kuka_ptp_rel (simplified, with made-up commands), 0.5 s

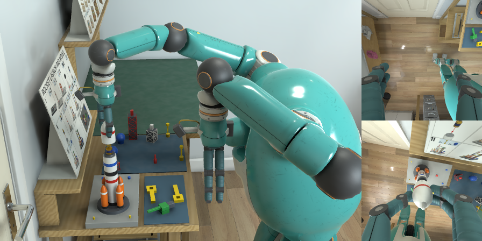R joints 125 28 -88 57 115 -93 130, 537 20 295, 0 -1 -100, 27 -96 1, 32, tips 0 -25 145, 12 24 146, -12 25 146. L joints 129 117 -79 124 -56 113 -50, 259 392 368, 0 0 -100, 0 -100 0, 126, tips 0 75 145, 12 -74 147, -12 -74 147. Torso joints 463. Base. Camera 338 1277 941, -1 -90 -44, -100 1 0

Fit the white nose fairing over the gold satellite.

R: PTP_REL {A1 -0.19, A2 -0.22, A3 -0.03, A4 0.08, A5 -0.15, A6 0.22, A7 0.20}
R: GRIP(17.0)
R: SET_thumb({thumb_x 0.0, thumb_y -2.2, thumb_z 0.4})
R: SET_index({index_x 0.0, index_y 1.2, index_z 0.3})
R: SET_middle({middle_x 0.0, middle_y 1.9, middle_z 1.0})
L: PTP_REL {A1 -0.06, A2 0.18, A3 -0.08, A4 -0.06, A5 -0.11, A6 -0.02, A7 -0.27}
